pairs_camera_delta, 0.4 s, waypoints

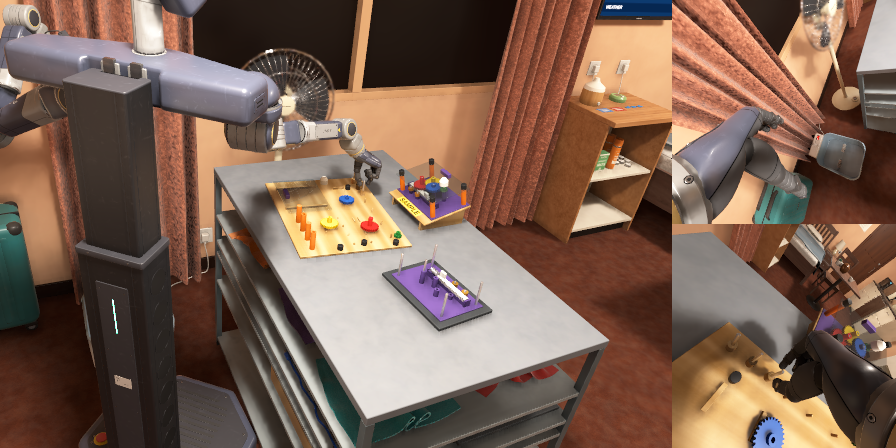R 96 -142 1930, -10 85 51, 89 -16 43, 8, tips 15 30 125, 15 62 126, 6 44 74, -10 41 66, -21 40 59. L -790 -409 1682, -10 85 51, -28 47 -84, 96, tips 15 12 123, 21 -106 124, 4 -106 125, -13 -107 122, -28 -104 102. Base. Camera 924, 10 -85 -52

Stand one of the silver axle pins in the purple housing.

R: position x=+0 y=-1 z=-1 grip=-8 thumb thumb_x=+0 thumb_y=+7 thumb_z=+0 index index_x=+1 index_y=-8 index_z=+0 middle middle_x=+0 middle_y=-1 middle_z=-1 ring ring_x=+0 ring_y=+0 ring_z=-1 little little_x=+0 little_y=+0 little_z=+0 | L: position x=+0 y=+0 z=+0 rotation rx=+0.1 ry=+0.0 rz=+0.0 | base forward=+0 left=+0 turn_left=+0.0
